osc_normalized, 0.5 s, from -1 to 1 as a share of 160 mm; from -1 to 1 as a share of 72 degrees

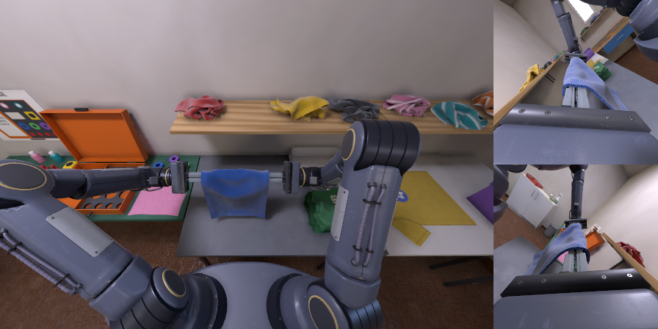R 414 -63 301, -1 100 0, 64 0 77, 3. L 415 145 300, 1 -100 0, -64 0 -77, 3. Base. Head 0 48. Camera 52 1 771, 67 0 -74, 0 -100 0

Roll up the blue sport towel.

[0.000, 0.000, 0.000, 0.000, 0.000, 0.000, 1.00, 0.000, 0.000, 0.000, 0.000, 0.000, 0.000, 0.97, 0.000, 0.000, 0.000, 0.000, 0.000]
